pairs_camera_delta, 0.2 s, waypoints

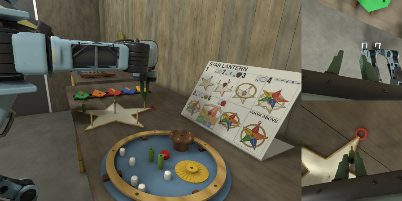R -31 -33 943, -2 96 29, 97 9 -21, 14. L -573 -147 1027, -4 96 29, 57 26 -78, 40. Base. Camera 338, 3 -95 -30

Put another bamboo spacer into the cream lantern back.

R: position x=-1 y=+29 z=+9 grip=-14 | L: position x=+0 y=+0 z=+0 | base forward=+0 left=+0 turn_left=+0.0
